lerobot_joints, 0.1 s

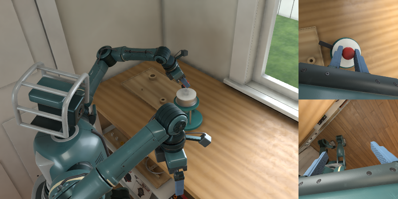R joints -6 142 33 82 -38 111 -159, 353 -327 391, 0 0 -100, 0 -100 0, 110. L joints 125 48 -106 90 91 -77 -136, 579 277 237, 52 2 -85, 5 -100 0, 29. Torso joints 256. Base. Camera 231 -828 1079, 11 77 -63, 98 -20 -7
{"right_j1.pos": -5.8, "right_j2.pos": 141.5, "right_j3.pos": 32.9, "right_j4.pos": 82.0, "right_j5.pos": -37.9, "right_j6.pos": 111.0, "right_j7.pos": -159.1, "right_grip.pos": 100, "left_j1.pos": 125.0, "left_j2.pos": 48.4, "left_j3.pos": -106.5, "left_j4.pos": 90.0, "left_j5.pos": 91.3, "left_j6.pos": -76.9, "left_j7.pos": -136.3, "left_grip.pos": 26, "t1.pos": 255.9, "forward.pos": 0.0, "left.pos": 0.0, "turn_left.pos": 0.0}

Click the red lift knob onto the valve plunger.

{"right_j1.pos": -5.8, "right_j2.pos": 141.5, "right_j3.pos": 32.9, "right_j4.pos": 82.0, "right_j5.pos": -37.9, "right_j6.pos": 111.0, "right_j7.pos": -159.1, "right_grip.pos": 100, "left_j1.pos": 124.6, "left_j2.pos": 48.2, "left_j3.pos": -106.3, "left_j4.pos": 89.9, "left_j5.pos": 91.2, "left_j6.pos": -76.5, "left_j7.pos": -136.7, "left_grip.pos": 0, "t1.pos": 255.9, "forward.pos": 0.0, "left.pos": 0.0, "turn_left.pos": 0.0}
